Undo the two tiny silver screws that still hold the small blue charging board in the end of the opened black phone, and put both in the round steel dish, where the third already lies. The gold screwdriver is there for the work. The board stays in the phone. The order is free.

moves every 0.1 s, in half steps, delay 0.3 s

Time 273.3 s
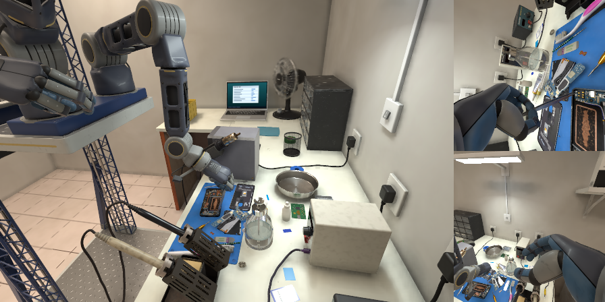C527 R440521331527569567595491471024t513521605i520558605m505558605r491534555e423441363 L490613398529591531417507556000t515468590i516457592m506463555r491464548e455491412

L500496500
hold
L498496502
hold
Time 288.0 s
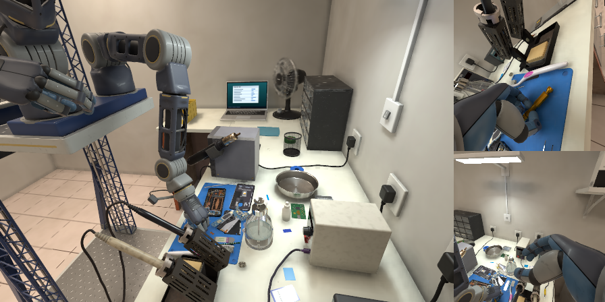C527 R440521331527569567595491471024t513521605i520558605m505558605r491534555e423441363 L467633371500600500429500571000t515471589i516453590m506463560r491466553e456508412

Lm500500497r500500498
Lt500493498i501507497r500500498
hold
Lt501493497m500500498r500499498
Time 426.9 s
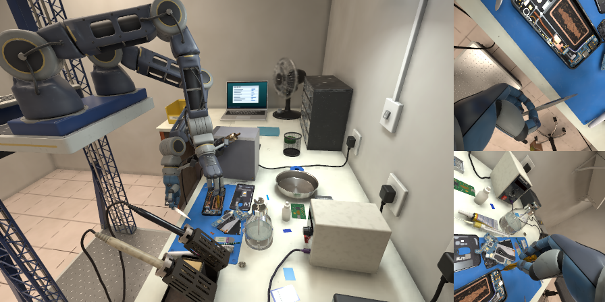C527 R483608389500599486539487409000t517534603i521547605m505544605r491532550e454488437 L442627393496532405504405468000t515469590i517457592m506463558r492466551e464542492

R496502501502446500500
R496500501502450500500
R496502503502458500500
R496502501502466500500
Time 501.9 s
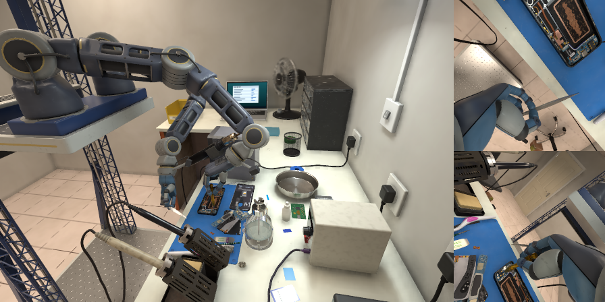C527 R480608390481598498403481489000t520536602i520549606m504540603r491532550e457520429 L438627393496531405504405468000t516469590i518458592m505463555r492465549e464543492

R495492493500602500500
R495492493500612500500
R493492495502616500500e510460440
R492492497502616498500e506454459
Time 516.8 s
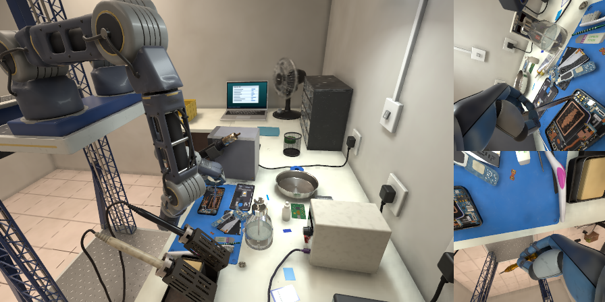C527 R445617378455536582479585452000t520536602i520549606m504540603r491532550e453498363 L482613404515593533401511513000t514470591i516457592m505463560r492466553e442490399

L501498504
hold
hold
L500498502
hold
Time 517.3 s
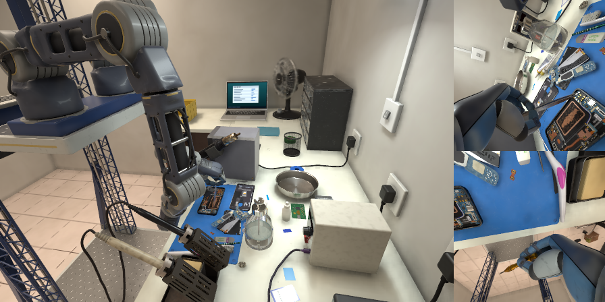C527 R445617378455536582479585452000t520536602i520549606m504540603r491532550e453498363 L482613404515593533401511513000t515470591i516457592m505463560r492466553e442490399

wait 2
L498500502
hold
L498502500
hold
L498500500
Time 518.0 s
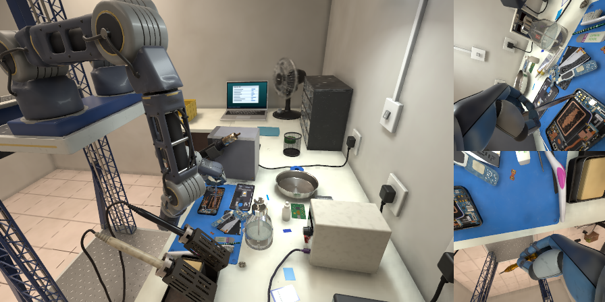C527 R445617378455536582479585452000t520536602i520549606m504540603r491532550e453498363 L482613404515593533401511513000t515470591i516457592m505463560r492466553e443491400

L498500502
hold
hold
hold
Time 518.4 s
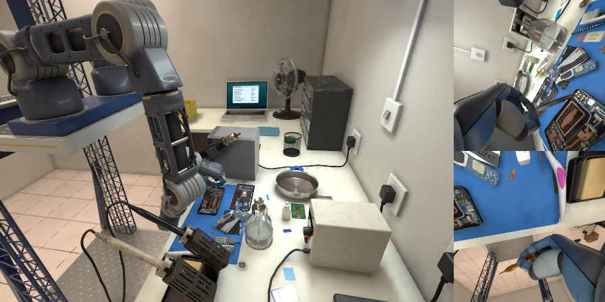C527 R445617378455536582479585452000t520536602i520549606m504540603r491532550e453498363 L482614404515593533401511513000t515470591i516457592m505463560r492466553e443491400

L500498500
hold
L500498498
L498498498
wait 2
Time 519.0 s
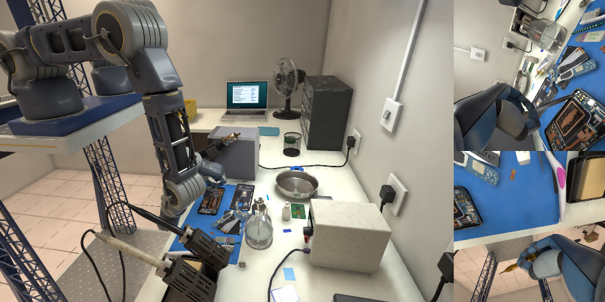C527 R445617378455536582479585452000t520536602i520549606m504540603r491532550e453498363 L482614404515593533401511513000t515470591i516457592m505463560r492466553e443491400

L498498498
hold
hold
hold
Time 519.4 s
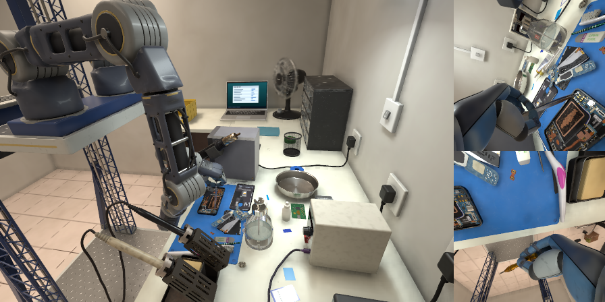C527 R445617378455536582479585452000t520536602i520549606m504540603r491532550e453498363 L482614404515593533401511513000t515470591i516457592m505463560r492466553e443491399

hold
hold
L498498502
hold
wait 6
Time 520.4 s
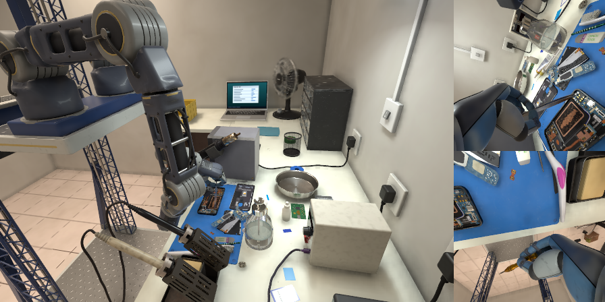C527 R445617378455536582479585452000t520536602i520549606m504540603r491532550e453498363 L482613404515593533401511513000t515470591i516457592m505463560r492466553e442491399

L496496501
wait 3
L500498502
hold
L500500502
L498500502
L498500502
hold
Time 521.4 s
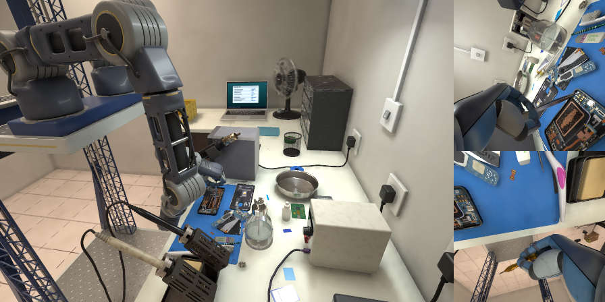C527 R445617378455536582479585452000t520536602i520549606m504540603r491532550e453498363 L482613404515593533401511513000t515470591i516457592m505463560r492466553e442491399

hold
hold
hold
hold
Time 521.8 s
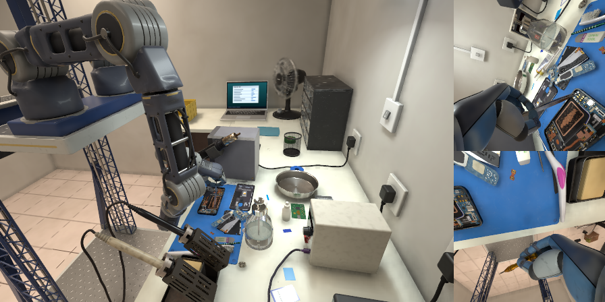C527 R445617378455536582479585452000t520536602i520549606m504540603r491532550e453498363 L482614404515593533401511513000t515470591i516457592m505463560r492466553e443491399

hold
L498498500
hold
hold
hold
L498498500
hold
hold
hold
Lt500497499m500500499r500500499
Li501503498
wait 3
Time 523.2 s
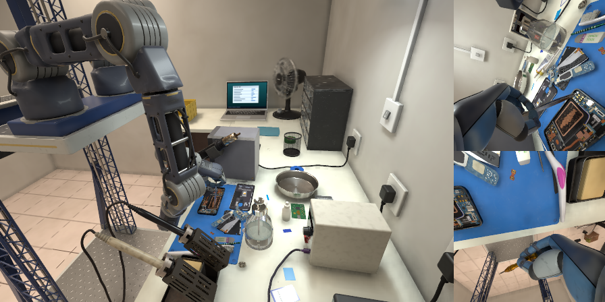C527 R445617378455536582479585452000t520536602i520549606m504540603r491532550e453498363 L482614404515593533401511513000t515469590i516457592m505463559r492466553e442491399

Li500504498m500500499r500500499
hold
hold
Li501503498m500500499
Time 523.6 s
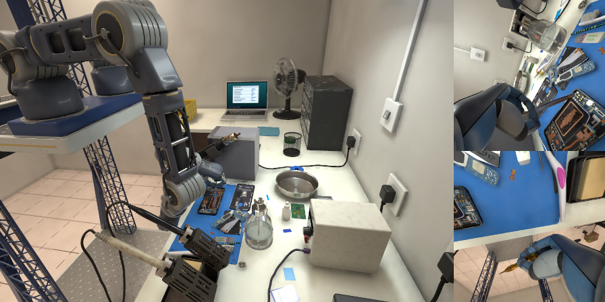C527 R445617378455536582479585452000t520536602i520549606m504540603r491532550e453498363 L482614404515593533401511513000t515469590i517457592m505463559r492466552e442491399

hold
hold
hold
hold
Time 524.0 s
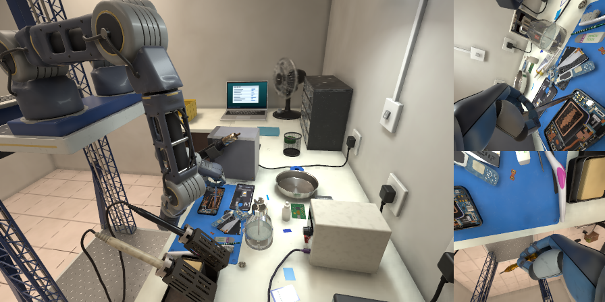C527 R445617378455536582479585452000t520536602i520549606m504540603r491532550e453498363 L482614404515593533401511513000t515469591i516458592m505463558r492466552e442491399

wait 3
L498496500
L498494500
hold
L498496502
L498494502
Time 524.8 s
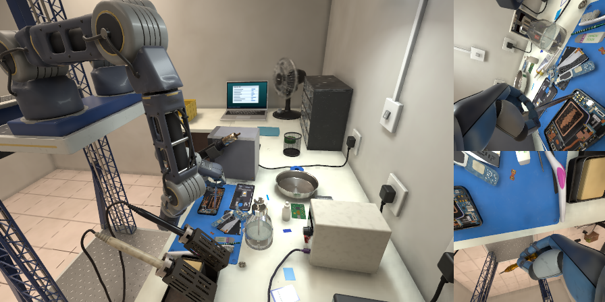C527 R445617378455536582479585452000t520536602i520549606m504540603r491532550e453498363 L482613404515593533401511513000t515469591i517458592m505463558r492466552e442491399

hold
L498494502
L498494502t501496498r500499499
hold
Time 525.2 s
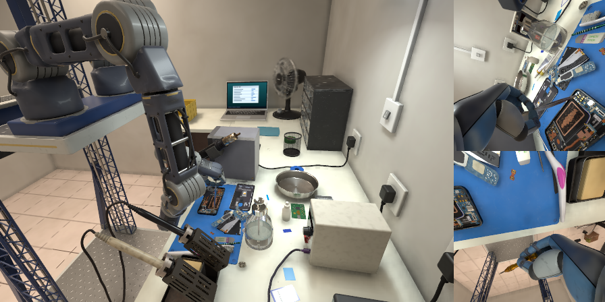C527 R445617378455536582479585452000t520536602i520549606m504540603r491532550e453498363 L482613404515593533401511513000t515469591i517458592m505463558r492466552e442490399

hold
hold
R503490495497498496500 L493488505496496503500
R508482489495496493500 L487476508493492505500
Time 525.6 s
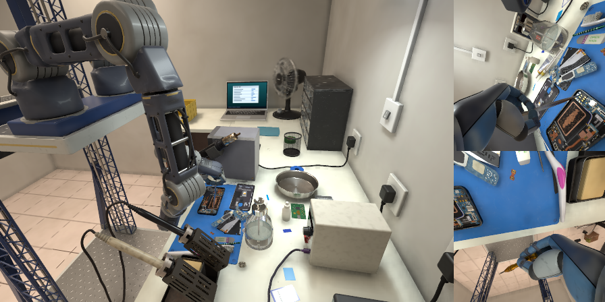C527 R445617378455536582479585452000t520536602i520549606m504540603r491532550e453498363 L482612404515593533401511513000t515469590i517458592m505463557r492465551e442490400

R512474484493492491500 L483476507489486508500
R514470482492492489500 L479482505485482510500
R517468479490490487500 L477486505484478512500
R517464479488488486500 L476490503482476515500
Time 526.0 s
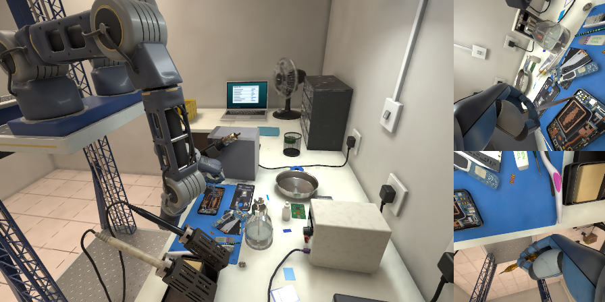C527 R446615376455539580483585449000t520536602i520549606m504540603r491532550e453494364 L480609405511595530401509508000t515469590i517458592m505463557r492465551e443485402

R519462481488488484500 L474494504478472517500
R519462481487488482500 L472494502477470520500
R520462483485486480500 L472496502475468520500
R522462485483484478500 L470500500473466520500
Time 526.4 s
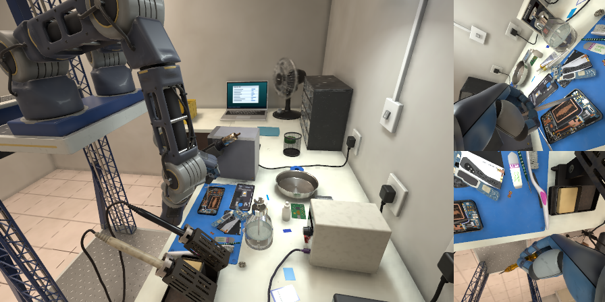C527 R450608371453550573496581442000t520536602i520549606m504540603r491532550e453484367 L475607405498598518400499491000t515469590i517458592m505463557r492465551e447479407

R522462487483484478500 L468502501473464522500
R520462487482484476500 L465504499471464522500
R521464489480482475500 L465506497471464522500
R521464491480480475500 L463510497471462524500
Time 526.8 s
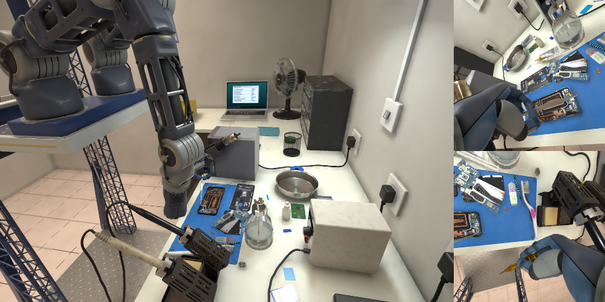C527 R455601367455565561515573434000t520536602i520549606m504540603r491532550e451472372 L468607404481598496407481468000t515469590i517458592m505463557r492465551e453476416

R521466495480480475500 L463512495469462525500e556526581
R522468497478480473500 L463512495469462525500
R523470503478480471500 L465514493469462523500
R523472505478480471500 L464514491469462523500
